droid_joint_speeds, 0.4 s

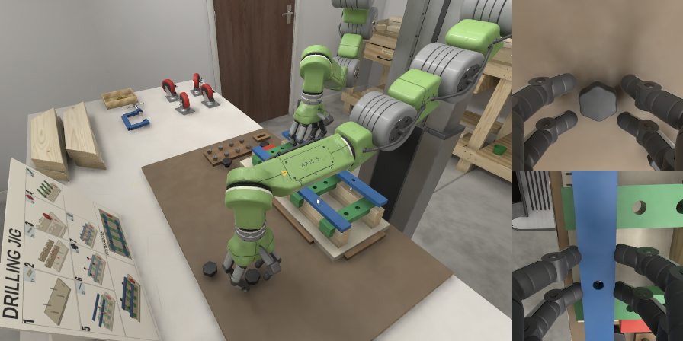R joints -28 -47 68 96 110 159 137, 314 -78 984, 1 0 -100, 100 0 1, 23, tips 18 -19 146, 18 20 146, -18 20 146, -18 -19 146. L joints -2 47 8 33 33 -105 -145, 666 178 898, 0 0 -100, 100 0 0, 36, tips 19 26 147, 18 -26 146, -18 -26 146, -18 26 146. Torso joints 800. Base. Camera 845 506 1481, -40 -68 -61, -86 52 -1

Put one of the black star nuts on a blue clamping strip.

[0.00, 0.00, -0.05, 0.03, 0.12, -0.12, 0.11, 0.94, 0.000, 0.000, 0.000, 0.000, 0.000, 0.000, 0.000, 0.000, 0.000, 0.000, 0.000, 0.000, 0.00, 0.00, 0.00, 0.00, 0.00, -0.01, 0.00, 0.71, 0.000, 0.000, 0.000, 0.000, 0.000, 0.000, 0.000, 0.000, 0.000, 0.000, 0.000, 0.000, -0.001, 0.000, 0.000, 0.000]
